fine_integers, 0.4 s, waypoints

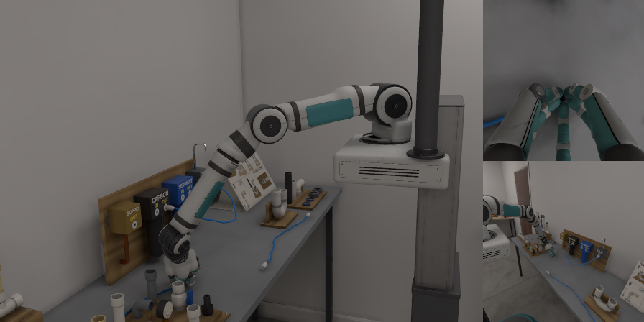R 642 209 24, 26 -58 -77, -97 -16 -20, 14, tips 0 -15 147, 14 -5 147, 9 11 146, -9 12 147, -13 -5 146. Base. Camera -102 1436 711, 39 -90 -22, -92 -39 -4
64209,20929,2430,20143,-18292,9021,1351,0,-1512,14665,1405,-496,14671,869,1138,14582,-886,1189,14663,-1289,-469,14607,0,0,0

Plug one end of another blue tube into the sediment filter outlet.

64131,20871,2265,20158,-18258,9000,3799,0,-2629,14664,2476,-852,14655,1665,2360,14686,-1500,2122,14649,-3820,-686,14726,4,2,2
